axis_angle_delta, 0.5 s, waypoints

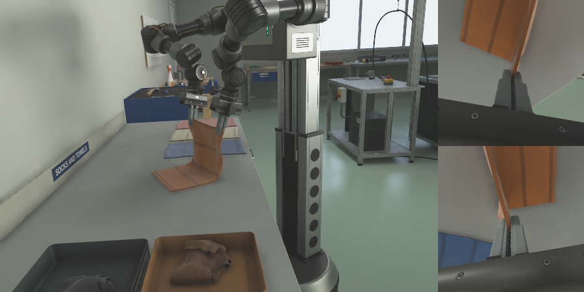R 408 -96 1006, 25 14 -96, 97 0 26, 3. L 407 117 1006, 25 -13 -96, -97 0 -25, 3. Base. Camera 1126 1220 1321, -52 -81 -27, -83 55 -5

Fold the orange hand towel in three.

right position: -4.6 0.0 -3.8; rotation: 0.00 1.00 0.00 8.4; gripper: 0.0
left position: -4.5 0.0 -3.8; rotation: 0.01 1.00 0.00 8.4; gripper: 0.0
base: 0.0 0.0 0.0
